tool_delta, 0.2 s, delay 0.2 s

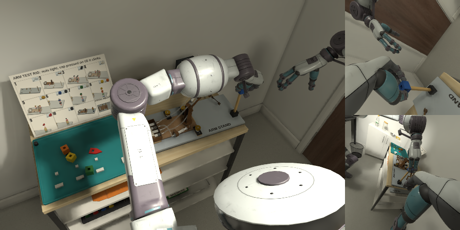R 605 793 903, -1 100 0, -100 -1 -1, 119, tips 21 -14 152, 30 130 154, 6 130 155. L 356 804 897, -17 89 42, -93 0 -37, 25, tips 21 -35 153, 33 -81 154, 9 -80 154. Base. Camera 1015, 3 75 67, 100 -4 0

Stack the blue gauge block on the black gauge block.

R500500500t500500500i500500500m500500500 L504500509500500500485t501487497i500505498m499508497 B500500500
